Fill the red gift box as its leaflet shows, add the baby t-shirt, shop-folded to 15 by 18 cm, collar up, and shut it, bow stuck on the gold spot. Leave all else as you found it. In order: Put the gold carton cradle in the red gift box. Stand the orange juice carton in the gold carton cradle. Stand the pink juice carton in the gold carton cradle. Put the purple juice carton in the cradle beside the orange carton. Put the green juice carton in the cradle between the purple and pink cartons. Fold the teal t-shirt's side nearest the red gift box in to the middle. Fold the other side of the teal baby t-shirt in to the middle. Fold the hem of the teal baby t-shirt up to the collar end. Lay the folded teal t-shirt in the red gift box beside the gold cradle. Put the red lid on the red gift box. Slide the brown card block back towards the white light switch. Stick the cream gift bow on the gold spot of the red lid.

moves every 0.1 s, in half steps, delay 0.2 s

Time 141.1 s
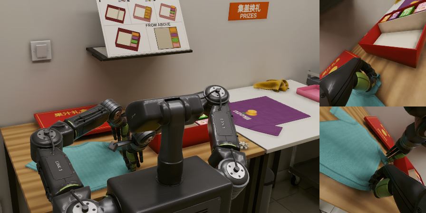C522 R482679537510599506452500588000t516544622i521557625m504555624r488552622l473554610e553616550 L473677583510599506493507400000t516456622i521443625m504444624r487448622l473446609e421634492

R502506498495500511500 L502518500495500511500
R500504498 L500510498
L500504498m500502500
R499502496t500505498i500494498m500499500r500502500l500502500 Lt500495498i500506498m500501500r500498500l499498500
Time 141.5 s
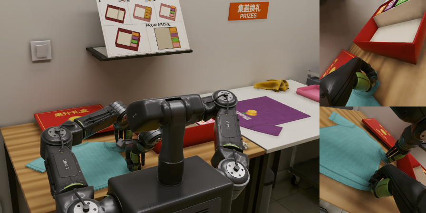C522 R482680538500600500452499588000t516544622i521557625m504555624r488552622l473554610e561621552 L474681584500600503492503400000t516456622i521443625m504444624r487448622l473446609e427635495

R501502494t500495501i500501500m500504501r499507500l500505500 Lt500505501i500499500m500496501r500493500l500494500
R501502494t499489502i500504500m500507501r500508499l501506499 Lt499512502i500495500m500493501r500493499l498490500
R501502494t499486503i500506501m500508501r500508500l500508500 Lt499514502i500493500m500492501r500490500l500492500
R501502494t500488502i500508501m500506501r500507500l500507500 Lt500512502i500490501m499491501r500492500l501493500
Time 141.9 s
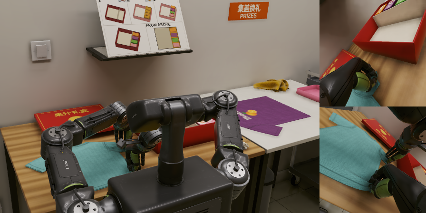C522 R483680538500600501452499588003t515540623i521558625m504558625r487558621l473558609e561621552 L474682584500600503492503400004t515461623i521443625m504442624r487442622l472440609e427635495

R501502494t500489501i501510501m500505500r500507500l499508500 Lt500508501i500489501m499491501r500492500l501493500
R501502494t500490500i501510500m500504500r500505500l500506500 Li500489501m499491501r500495500l500494500
R503502494t500490500i501510500m500504500r500504500l500506500 Lt500505500i500489500m500490500r500494500l500494500
R503502494t500490500i500509500m500504500r500503500l500504500e500494498 Lt500505500i500492500m500492500l500496500
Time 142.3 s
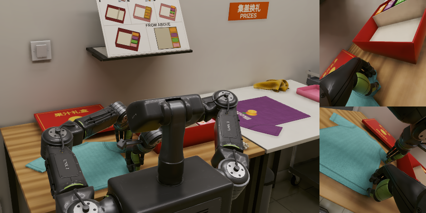C522 R483680537499600500452499588020t515529624i521564625m504565625r488565621l472566609e561621552 L474682584500600503492503400024t515472624i521433625m504433625r487434621l473432610e427635495

R503502494t500489500i500510500m500505500r500505500l500505500 Lt500508500i500492500m500491500r500494500l500494500
R501502494t500489501i500509501m500505500 Lt500508500
R501502494 Lt500508500
R501502492t500497501i500505501m500501500r500497500l500497500 Lt500501500i500497500m501497500r500501500l500501500
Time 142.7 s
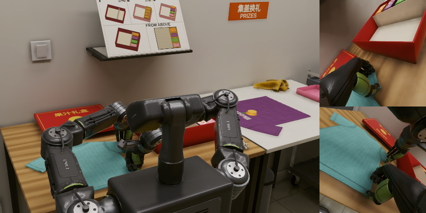C522 R483680536500600500452499588036t515521623i521574625m504570625r488571621l472573609e561620552 L474682584500600503492503400041t515477624i521422625m504422625r487427622l472425610e427635495

R503502492t501508500i500498500m500497500 Lt501492500i500504500m501502500
Rt501515498i500493499m500495499 Lt501484498i500509500m500505500
Rt501516497i500491499m500495499 Lt501482496i500511499m500506499
R500496498i500492499m500495499r500497500l500497500 L500492498t501486496m500505499r500501500l500501500
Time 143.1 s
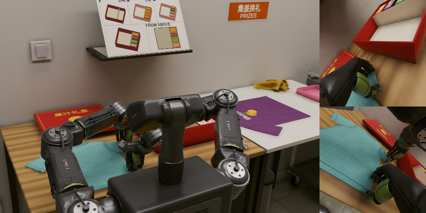C522 R484680535500600500452499588030t515526624i521574625m504569625r488568621l472570609e561619552 L474682584500600503492503400035t516473624i521424625m504423625r487427622l472426610e427635495

R500488498t500503500i500496500r500496500l500496500 L500486498t500495499m500504499r500503500l500503500
R500480498500500500500t500497501i500499500r500496500l500496500 L499476496t500503502i499500500m500502500
R499472496t499485503i500505501m500507501r500506500l500506500 L499470496t499506503i500499501m500501501r500503500l500503500
R497470496 L499468496t499506502r500503500l500503500
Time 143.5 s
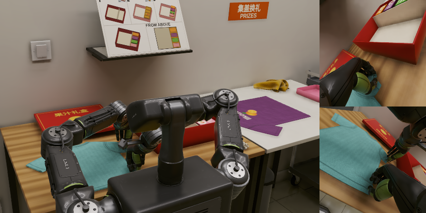C522 R484679535500600500452500588015t516536622i521567624m504564624r488565621l472567609e562619551 L474680584500600503492503400017t516462621i521431624m504428624r487430622l472428610e427634495

R498472498 L502472498t499516502i500496501m500499501r500496500l500496500
R500482498 L500482498
Rt500499500 Li500497500r500495500
Lm500499500
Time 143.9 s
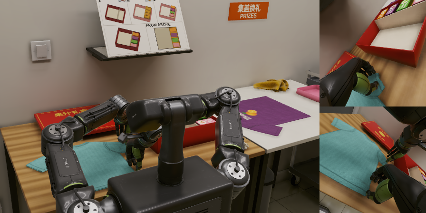C522 R484674535500600500452500587034t515523624i521571625m504571625r488572621l472574609e563617550 L475675584500600503493503400030t515473624i521428626m504428625r487430622l472428610e428632495

Lt500501500
hold
hold
R497498496
R495498497 L497496496
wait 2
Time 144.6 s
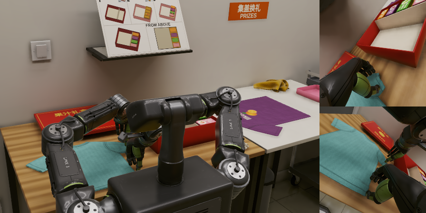C522 R484673535500600500452500587034t515522624i521572625m504571625r488572621l472574609e562616550 L475675584500600503493503400038t515480624i521427625m504427625r487426622l472425610e428632495

L500498498
hold
L497498496
R499498494 L495498495500498500500e497492496 B501501497
R499498492500498500500 L495498491500496500500 B503502494
R498498488500496500500 L492498487500496500500 B505503491
